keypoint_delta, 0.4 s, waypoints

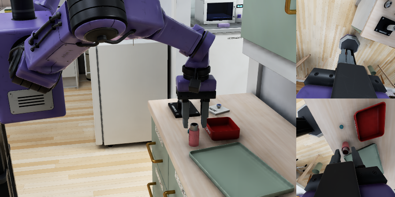R 115 400 853, 0 100 0, 100 0 2, 37. L -58 251 1271, 0 100 0, 29 0 -96, 5. Base. Camera 467, -1 36 93, 100 2 0

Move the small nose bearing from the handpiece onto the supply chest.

R499429544509501501491501500 L500500500498500506501500495 B500500500
